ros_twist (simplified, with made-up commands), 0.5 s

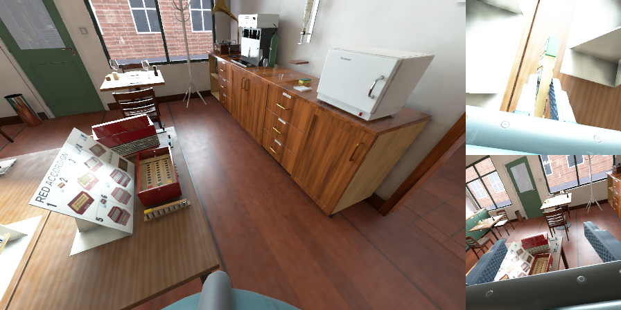R 398 -193 703, 83 56 -7, 55 -83 -8, 110. L 321 560 195, 50 20 -85, 38 -93 1, 19. Base. Head -4 38. Camera 115 -6 628, 78 -6 -62, -7 -100 0

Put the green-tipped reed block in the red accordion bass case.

right_twist: {linear: {x: 0.000, y: 0.000, z: 0.000}, angular: {x: 0.00, y: 0.00, z: 0.00}}
right_gripper: {position: 0.110}
left_twist: {linear: {x: 0.000, y: 0.000, z: 0.000}, angular: {x: 0.00, y: 0.00, z: 0.00}}
left_gripper: {position: 0.000}
cmd_vel: {linear: {x: 0.033, y: -0.076}, angular: {z: 0.138}}
head: {pan: 0.00, tilt: 0.00}
